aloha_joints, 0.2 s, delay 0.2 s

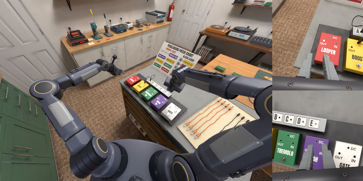R joints -13 19 1 104 -38 48 62, 500 -179 188, 34 -6 -94, -45 -89 -11, 17. L joints 42 51 64 82 -60 40 -7, 667 210 179, 60 -38 -71, -54 -84 0, 22. Torso joints 578. Base. Camera 50 10 688, 64 8 -77, 12 -99 0
[0.733, 0.896, 1.122, 1.425, -1.046, 0.697, -0.125, 0.20, -0.227, 0.338, 0.021, 1.816, -0.659, 0.829, 1.081, 0.15, 0.578, 0.000, 0.000, 0.000]

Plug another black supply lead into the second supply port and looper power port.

[0.732, 0.896, 1.121, 1.425, -1.047, 0.697, -0.123, 0.20, 0.006, 0.191, 0.000, 1.871, -0.364, 0.962, 0.762, 0.15, 0.578, 0.000, 0.000, 0.000]
